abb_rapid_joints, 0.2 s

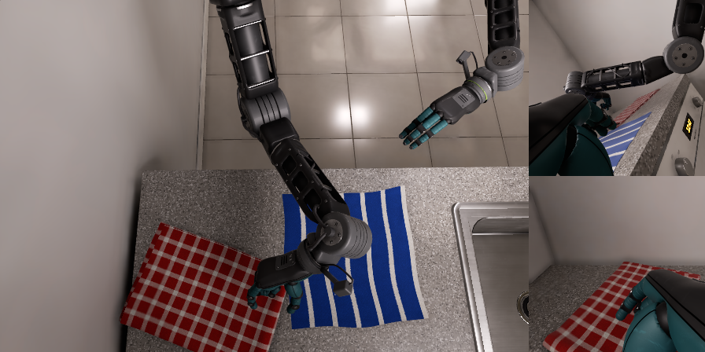R joints 36 10 7 80 -48 -100 116, 606 -531 998, 46 -40 -79, -65 -76 0, 38, tips 15 10 124, 15 83 125, 6 44 75, -10 41 66. L joints 41 36 -55 98 110 -46 -62, 478 -27 975, 2 -57 -82, -2 82 -57, 96, tips 15 12 123, 21 -106 124, 4 -106 125, -13 -107 122. Torso joints 382. Base. Camera 563 -525 1741, -24 17 -95, 56 83 0
T_ROB_R: MoveAbsJ [35.8,9.7,7.5,79.7,-47.6,-100.2,116.2], vmax, fine, tool0;
T_ROB_R: g_MoveTo 38.2;
T_ROB_R: Set_thumb [15.3,10.4,124.4];
T_ROB_R: Set_index [15.4,83.5,125.3];
T_ROB_R: Set_middle [6.2,43.7,74.7];
T_ROB_R: Set_ring [-10.1,40.5,66.3];
T_ROB_L: MoveAbsJ [40.9,35.6,-55.0,98.5,110.1,-46.2,-62.5], vmax, fine, tool0;
T_ROB_L: g_MoveTo 96.0;
T_ROB_L: Set_thumb [15.1,12.0,123.1];
T_ROB_L: Set_index [21.1,-105.7,124.2];
T_ROB_L: Set_middle [4.0,-106.2,125.3];
T_ROB_L: Set_ring [-12.5,-106.9,121.5];
Set_torso [382.0];
Set_base [0.0,0.0,0.0];

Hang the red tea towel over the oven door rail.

T_ROB_R: MoveAbsJ [38.0,10.9,8.3,69.9,-47.4,-94.8,120.6], vmax, fine, tool0;
T_ROB_R: g_MoveTo 38.5;
T_ROB_R: Set_thumb [15.3,10.1,124.4];
T_ROB_R: Set_index [15.4,83.7,125.3];
T_ROB_R: Set_middle [6.3,43.7,74.8];
T_ROB_R: Set_ring [-10.1,40.5,66.4];
